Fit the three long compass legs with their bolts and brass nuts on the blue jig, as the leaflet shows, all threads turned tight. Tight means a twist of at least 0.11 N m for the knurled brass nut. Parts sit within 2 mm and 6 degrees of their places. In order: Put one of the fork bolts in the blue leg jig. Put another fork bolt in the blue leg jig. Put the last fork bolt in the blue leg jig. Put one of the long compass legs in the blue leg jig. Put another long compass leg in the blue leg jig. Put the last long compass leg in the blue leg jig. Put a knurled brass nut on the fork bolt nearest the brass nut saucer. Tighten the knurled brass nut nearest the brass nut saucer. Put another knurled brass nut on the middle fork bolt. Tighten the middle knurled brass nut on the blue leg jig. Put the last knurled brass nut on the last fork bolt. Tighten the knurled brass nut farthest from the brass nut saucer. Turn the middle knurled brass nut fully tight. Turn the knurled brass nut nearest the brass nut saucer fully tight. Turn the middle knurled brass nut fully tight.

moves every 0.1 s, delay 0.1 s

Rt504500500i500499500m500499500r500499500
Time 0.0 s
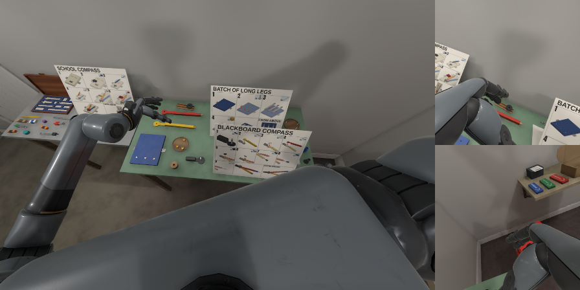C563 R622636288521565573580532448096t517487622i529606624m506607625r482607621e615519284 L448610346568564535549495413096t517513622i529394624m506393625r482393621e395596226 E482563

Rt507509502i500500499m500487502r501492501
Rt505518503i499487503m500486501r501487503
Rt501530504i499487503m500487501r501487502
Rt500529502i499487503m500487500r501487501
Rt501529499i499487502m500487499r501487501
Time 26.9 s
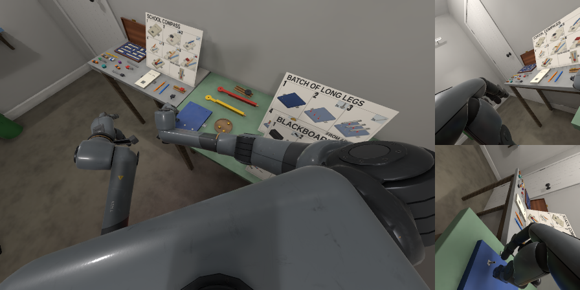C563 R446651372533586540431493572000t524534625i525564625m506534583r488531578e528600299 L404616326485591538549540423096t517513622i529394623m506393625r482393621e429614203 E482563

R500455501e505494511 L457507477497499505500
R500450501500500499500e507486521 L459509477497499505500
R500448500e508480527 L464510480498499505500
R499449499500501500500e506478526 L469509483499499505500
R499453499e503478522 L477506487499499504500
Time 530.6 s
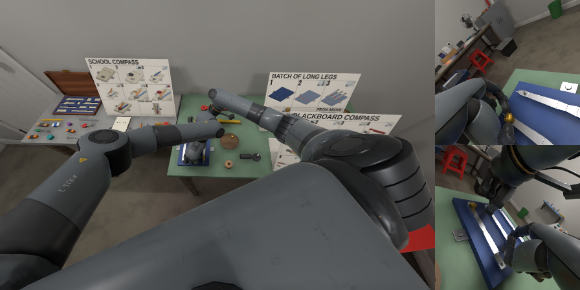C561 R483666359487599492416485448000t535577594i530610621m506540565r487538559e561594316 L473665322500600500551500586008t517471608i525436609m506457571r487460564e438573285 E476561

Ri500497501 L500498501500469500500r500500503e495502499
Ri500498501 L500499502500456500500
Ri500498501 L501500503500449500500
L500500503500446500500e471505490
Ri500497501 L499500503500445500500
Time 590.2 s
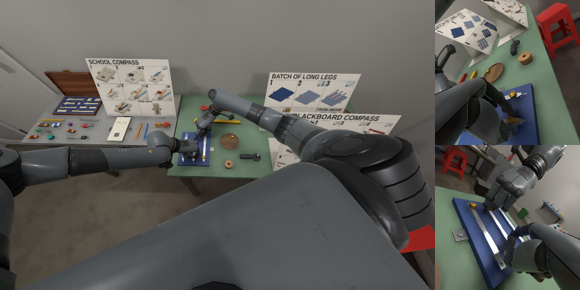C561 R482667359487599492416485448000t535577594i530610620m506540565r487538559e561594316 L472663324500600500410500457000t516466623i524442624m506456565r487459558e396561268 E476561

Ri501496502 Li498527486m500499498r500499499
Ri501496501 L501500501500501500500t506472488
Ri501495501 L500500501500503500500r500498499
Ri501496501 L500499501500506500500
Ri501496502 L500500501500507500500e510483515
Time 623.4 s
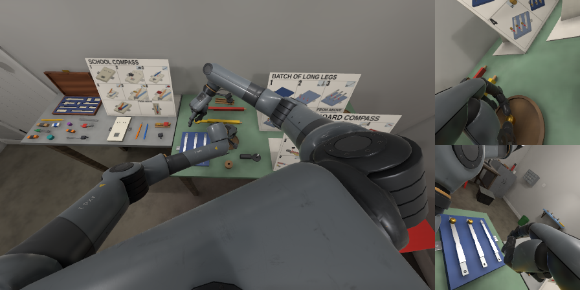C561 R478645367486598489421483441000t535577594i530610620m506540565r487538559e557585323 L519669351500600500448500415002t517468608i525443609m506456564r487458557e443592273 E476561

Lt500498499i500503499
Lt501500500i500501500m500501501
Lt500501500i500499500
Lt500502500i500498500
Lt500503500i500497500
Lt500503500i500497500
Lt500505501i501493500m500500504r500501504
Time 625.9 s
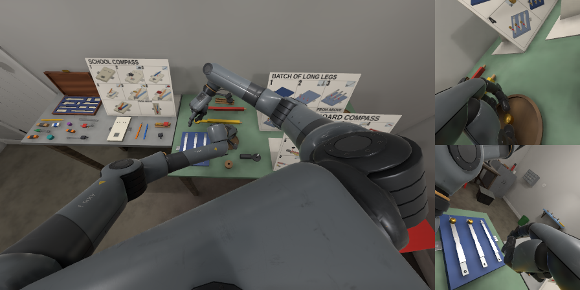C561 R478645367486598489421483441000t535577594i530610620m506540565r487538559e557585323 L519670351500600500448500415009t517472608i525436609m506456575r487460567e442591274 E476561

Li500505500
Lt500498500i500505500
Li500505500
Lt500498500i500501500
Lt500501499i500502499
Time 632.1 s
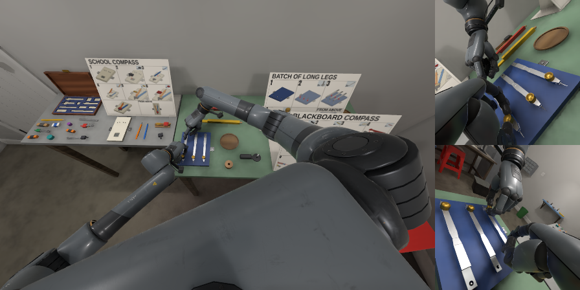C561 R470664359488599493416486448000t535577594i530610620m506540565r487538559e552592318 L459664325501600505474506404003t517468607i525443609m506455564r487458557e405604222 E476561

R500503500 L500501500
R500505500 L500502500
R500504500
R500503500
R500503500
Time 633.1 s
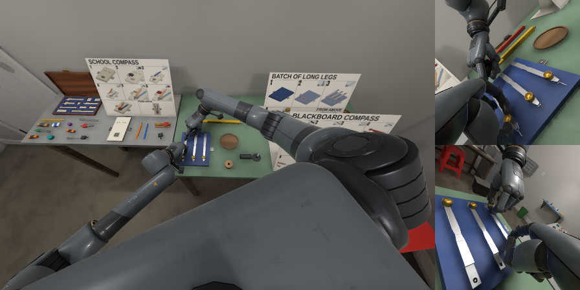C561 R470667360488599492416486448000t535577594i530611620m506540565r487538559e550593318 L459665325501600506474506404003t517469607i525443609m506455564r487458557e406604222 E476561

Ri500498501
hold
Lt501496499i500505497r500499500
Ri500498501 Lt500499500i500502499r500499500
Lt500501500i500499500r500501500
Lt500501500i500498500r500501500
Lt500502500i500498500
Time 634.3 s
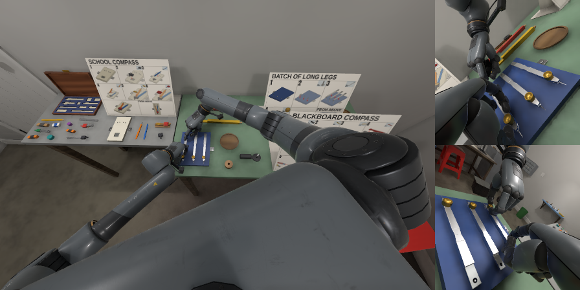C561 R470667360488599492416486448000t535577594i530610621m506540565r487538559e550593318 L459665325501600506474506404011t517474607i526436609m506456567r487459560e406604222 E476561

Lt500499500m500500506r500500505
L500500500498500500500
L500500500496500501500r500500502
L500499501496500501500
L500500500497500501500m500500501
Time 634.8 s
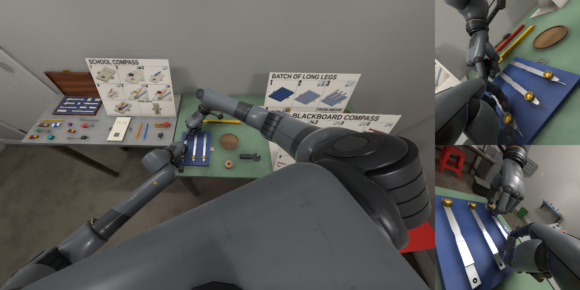C561 R470667360488599492416486448000t535577594i530610621m506540565r487538559e550593318 L459665325500600502474502404010t517473607i526435609m506456574r487460566e405604225 E476561

hold
L500500500
hold
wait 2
Le509508494
Le520515488
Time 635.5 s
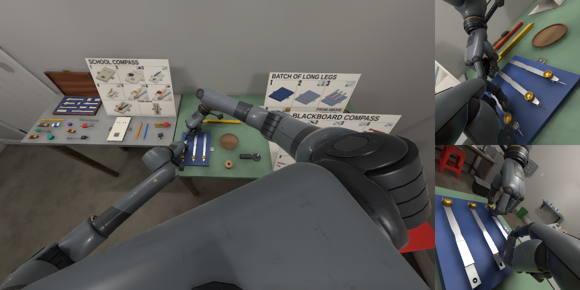C561 R470667360488599492416485448000t535577594i530610621m506540565r487538559e550593318 L459665325500600500474500404010t517473607i526435609m506456575r487460566e407605224 E476561

Le525518486
Le525515487
hold
hold
L500501500
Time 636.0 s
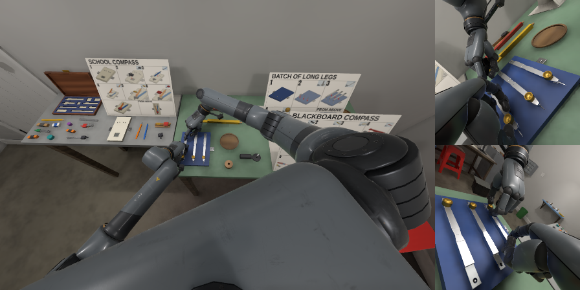C561 R470667360488599492416485448000t535577594i530610621m506540565r487538559e550593318 L458665325500600500474500404010t517473607i526435609m506456575r487460566e415610219 E476561

hold
Ri500497501
Lt500497500i500504499
Lt500495500i500506499
hold
Li500505500
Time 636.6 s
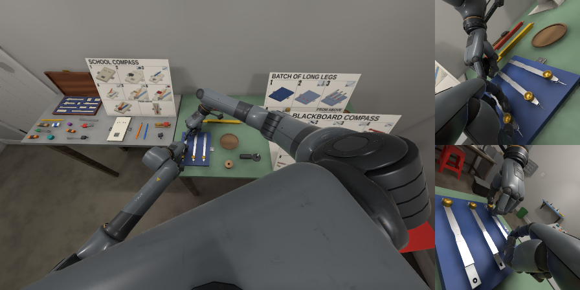C561 R470667360488599492416485448000t535577594i530610621m506540565r487538559e550593318 L459665325500600500474500404005t517469608i525440609m506456575r487460566e415610219 E476561

Lt500503500i500504500
Lt500502499i500501499
Lt501498498i500502498m500500498r500500498
Lt501495498i500503498m500500497r500500497
L500500500500502500500t500498499i500502499m500500497
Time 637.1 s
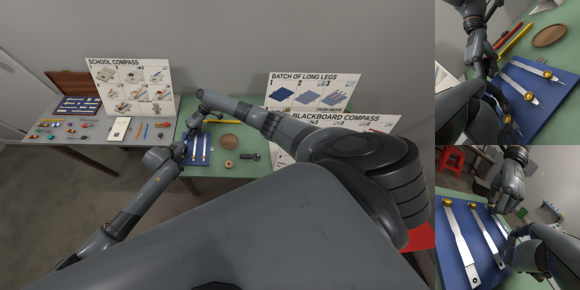C561 R470667359488599492416485448000t535577594i530610621m506540565r487538559e550593318 L459665325500600500474500404004t518470607i525442608m506456574r487460565e415610219 E476561

L500499500500508500500t500498500i500503499m500500497r500500497
L500499501500516500500m500500497r500500497
L500500501499525500500t500497500m500500497
L500500501499531499500i499504498m500500497r500499497
L501500501500533499500t500496499m500500497
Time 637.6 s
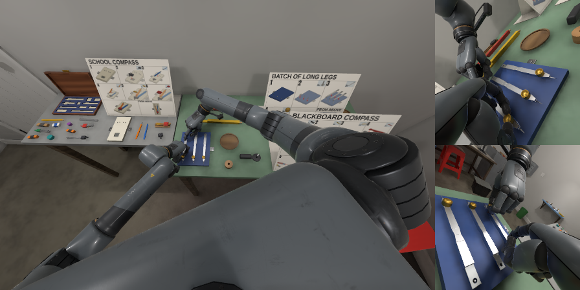C561 R470667360488599492416486448000t535577594i530610621m506540565r487538559e550593318 L459665325499600500452500412003t517469607i525442608m506456569r487460561e408606224 E476561

L501500501500533499500t501495498i500505498m500500497r500499498e478474530
L501500500499533499500i500506498m500500497r500499498
L501500500499533500500t501494498i500506497r500499498
L501500500499533500500i500507497m500499498r500499498
L501500500499534499500
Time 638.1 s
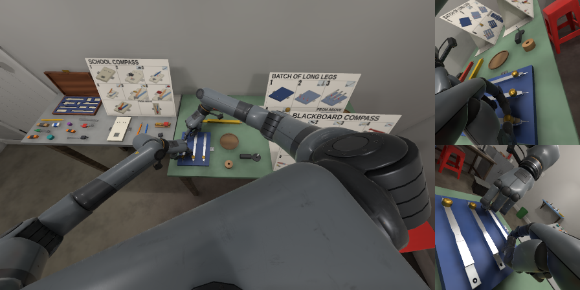C561 R470666360488599492416486448000t535577594i530610621m506540565r487538559e550593318 L460665325499600501411500455002t517468607i525443609m506456565r487458558e397592240 E476561

L501500500499534499500
L501500500499533500500
L501500500499533500500
L500500500499532500500
L500500499500527500500
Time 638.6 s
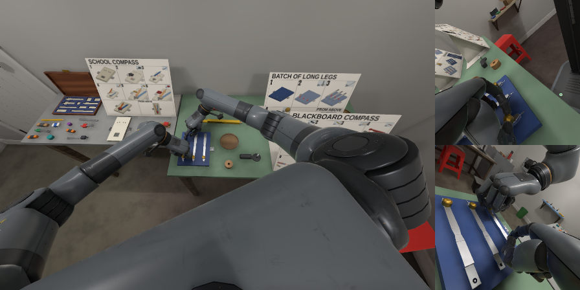C561 R470666360488599492416486448000t535577594i530610621m506540565r487538559e550593318 L460665325500600500401500515003t517468607i525443609m506455564r486457557e402587256 E476561

L500500500500520500500
L500500500499511500500
hold
hold
L500500500500507500500
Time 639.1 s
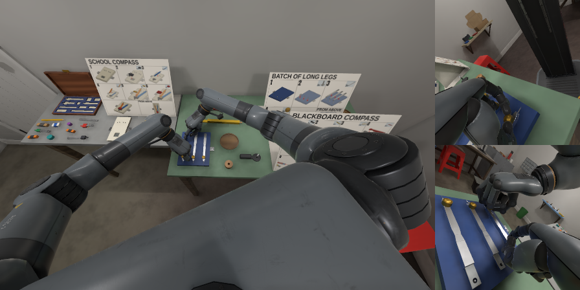C561 R470666360488599492416486448000t535577594i530610621m506540565r487538559e550593318 L461665324500600500410500544003t517468607i525443609m506455564r486457557e408586263 E476561

L500500500500515500500
L500500500500523500500
L500500500500529500500
L500500499500532501500
L500500499500532501500
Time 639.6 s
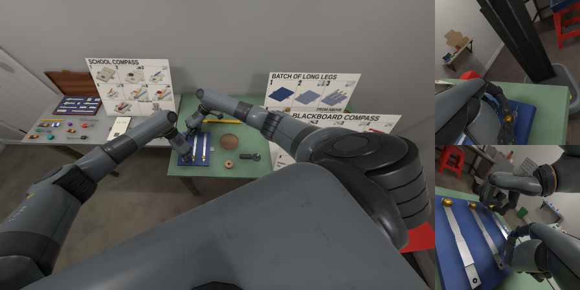C561 R470666360488599492416486448000t535577594i530610621m506540565r487538559e550593318 L461665324501600500433500574003t517468607i525443609m506455564r486457557e416584271 E476561

Ri500498501 L500500499500532500500
L500500499500532500500
L500500499500532501500
L500500500500532501500e515492512
L499500500500531500500
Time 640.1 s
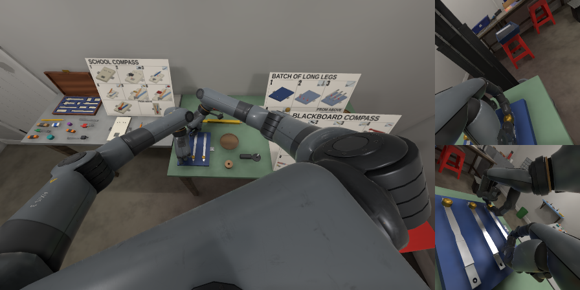C561 R470666360488599492416486448000t535577594i530610621m506540565r487538559e550593318 L461665323501600500481500598003t517468607i525443609m506455564r486457557e424582276 E476561

L499500499500531500500
L499501499500532500500
L499501500500531501500
L499500500500526501500
L500500500500519500500
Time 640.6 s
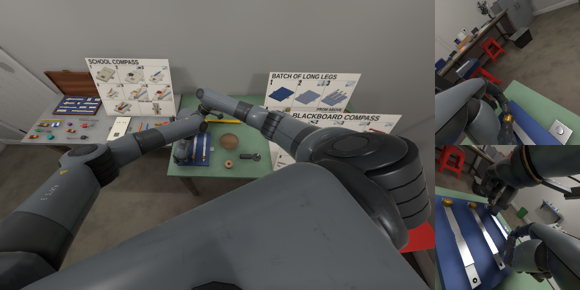C561 R470666360488599492416486448000t535577594i530610621m506540565r487538559e550593318 L460665323500600500544500590003t517468607i525443609m506455564r486457557e428579280 E476561

L500500500500510500500i499507495
Ri500497500
hold
hold
Ri500496501 Lt500496499i499505497
Lt500499500i500502499
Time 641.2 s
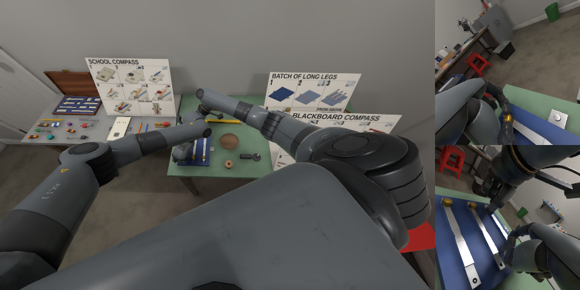C561 R470666359488599492416486448000t535577594i530610620m506540565r487538559e550593318 L460665322500600500555500584003t517468607i525443609m506455564r486457557e428578280 E476561

Lt500501500i500499500
Lt500501500
Ri500496502 Lt500502500i500498500
Lt500503500i500498500
Lt500504500i500496500
Ri500497502 Lt500502500i500496500m500500501r500500501
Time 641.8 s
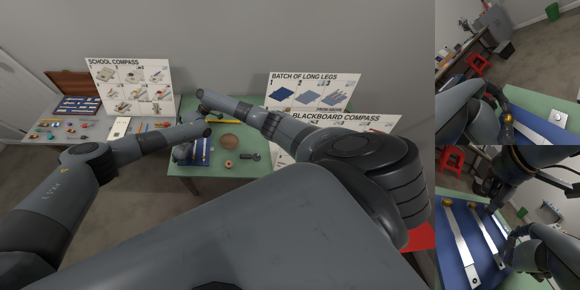C561 R470666359488599492416486448000t535577594i529609620m506540565r487538559e550593318 L460665322500600500555500584007t517472608i525440609m506455564r486457557e427578280 E476561

L500501500500498500500t500499500m500501505r500501505
Ri500498501 L500500501500489500500m500502507
L501498501500477500500m500501507r500501505
L501498501500464500500m500500506r500501505e497502497
Ri500498501 L501499502500454500500m500499504r500501504
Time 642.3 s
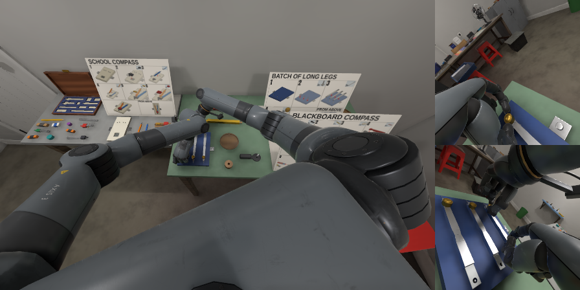C561 R470666360488599492416485448000t535577594i529610621m506540565r487538559e550593318 L460664323500600500533500594008t517471608i525436609m506457571r487459562e428579280 E476561

L500500502500450500500r500501503
L500500502500449499500
Ri500498501 L499500502500449499500r500500501e472507482
L499500502500449500500
Ri500499500 L499500502500450500500
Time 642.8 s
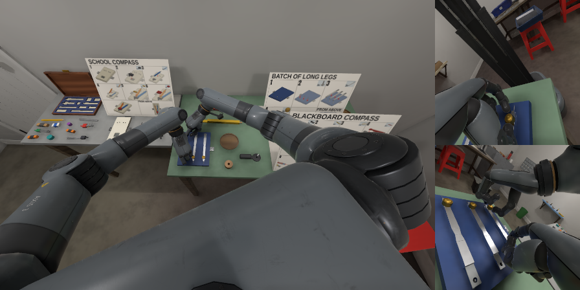C561 R470666360488599492416485448000t535577594i530610621m506540565r487538559e550593318 L461665324500600500444500583008t517471608i525436609m506456574r487460566e419583274 E476561

L499500502501450499500
L498500502501449499500
Ri500498501 L497500501501449500500e469507459
L497500500501449500500
Ri500497501 L498501500501449500500
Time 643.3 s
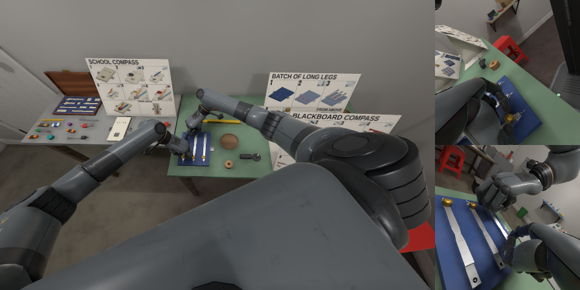C561 R470667360488599492416485448000t535577594i530610621m506540565r487538559e550593318 L460665325499600499400499493008t517471608i525436609m506456574r487460566e400588251 E476561

L499501500502450500500
L500500499502450500500e501524453
L500500498502450500500
L500500498502451500500
L500500499502459501500
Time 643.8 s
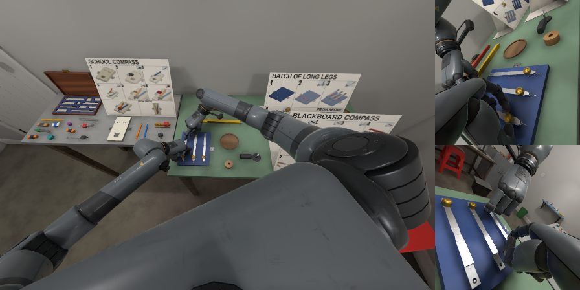C561 R470666360488599492416485448000t535577594i529610621m506540565r487538559e550593318 L459664325501600499447499415008t517471608i525436609m506456574r487460566e404602227 E476561

L500500500501469501500
L500500500501482501500
Ri500498500
hold
Ri500498501
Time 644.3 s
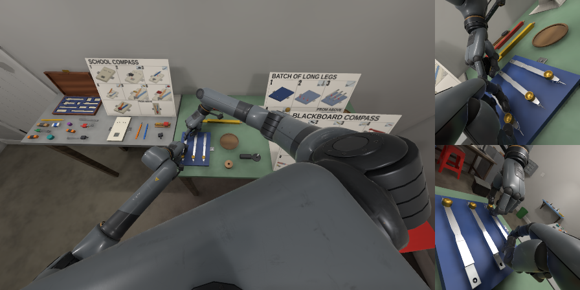C561 R470666360488599492416486448000t535577594i530610620m506540565r487538559e550593318 L458664325500600500474500403008t517471608i525436609m506456574r487460566e413609220 E476561

hold
hold
L501500500
L501500500
hold
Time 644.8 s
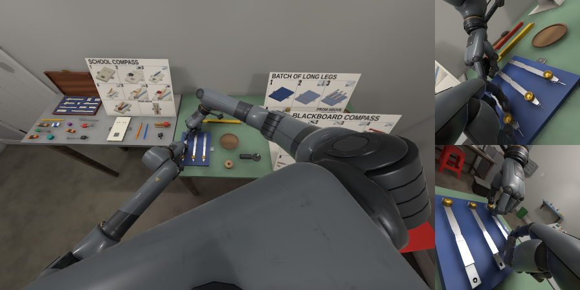C561 R470666360488599492416486448000t535577594i530610621m506540565r487538559e550593318 L459664325500600500474500404008t517471608i525436609m506456574r487460566e413609221 E476561

hold
Lt500496500i499506500
hold
Lt500496500i499506499
Lt500501500i500501499
Lt501499499i500503498r500500499
Lt501496497i500505497m500500497r500500497
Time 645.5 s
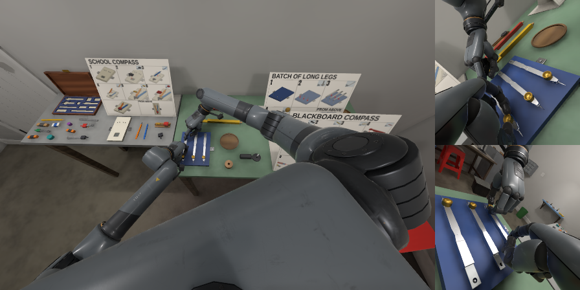C561 R470666360488599492416486448000t535577594i530610621m506540565r487538559e550593318 L459664325500600500474500404004t517469608i525441609m506456574r487460566e413609221 E476561

Lt501494497i499506497
Lm500500497r500500497
L500500501500504500500t501493498i500507497m500500497r500500497
L500500501500511500500m500500497r500500497
L500500501500520500500m500500497r500500497
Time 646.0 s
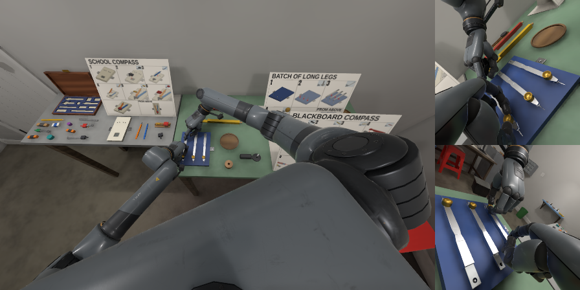C561 R470666360488599492416485448000t535577594i530610621m506540565r487538559e550593318 L459664325500600500469500405003t517468607i525442609m506456570r487459562e411607222 E476561

L500501501500527500500m500500497r500500497
L501501501499531499500
L501501500499533499500m500500497r500499498
L501501500499533499500
L501501500499533500500e489476532
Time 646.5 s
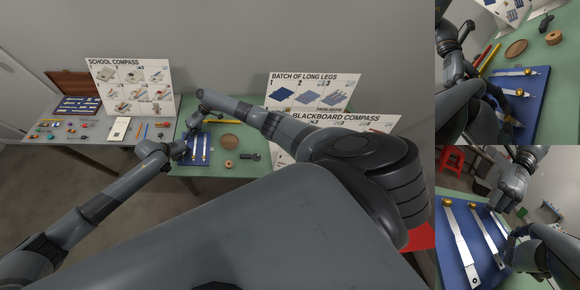C561 R470666360488599492416486448000t535577594i530610621m506540565r487538559e550593318 L460665325500600501429500429002t517468607i525442609m506456566r487459558e399596233 E476561

L501500501499533500500m500499498r500499499
L501500500499533499500
L501501500499533499500
L501501500499533500500
L501500500499533500500
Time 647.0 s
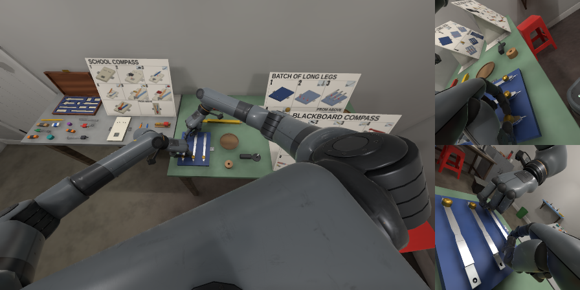C561 R470666360488599492416486448000t535577594i530610621m506540565r487538559e550593318 L460665325500600501401500488003t517468607i525442609m506455563r487458557e399586252 E476561

L501500500499533500500
L501500500499533500500
L501500499499533500500
L501500499500533500500
L501501499500533500500
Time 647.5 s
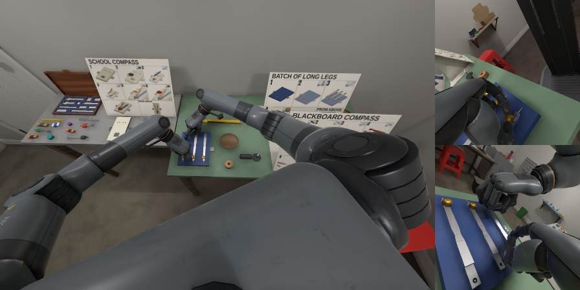C561 R470666360488599492416486448000t535577594i530610621m506540565r487538559e550593318 L461665324501600500412500548003t517468607i525442609m506455563r486458557e409584265 E476561

L501500499499533501500
L501500499499533501500
L501500499500533501500
L500500499500533500500e521492517
L500500499500533500500
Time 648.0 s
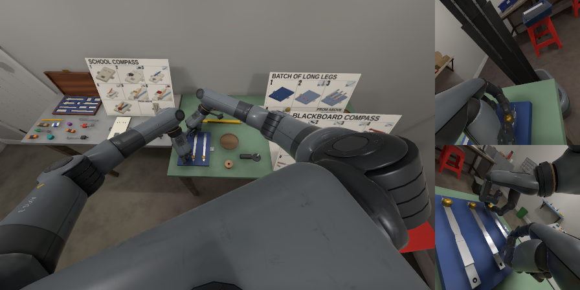C561 R470666360488599492416485448000t535577594i530610621m506540565r487538559e550593318 L461665324501600500456500590003t517468607i525442609m506455563r486458557e420581275 E476561

L500500499500533501500
L500500499500533501500
L500500499500533501500
L500500499500533501500
L500501499500532501500
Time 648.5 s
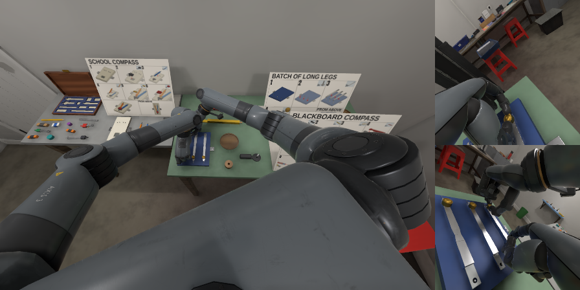C561 R470666360488599492416486448000t535577594i530610621m506540565r487538559e550593318 L461665323501600500509500600003t517468607i525442609m506455563r486458557e426579279 E476561

L500500500500529500500e503493505
L500500500500524500500
L499501500500515500500
L500500500500506500500
hold
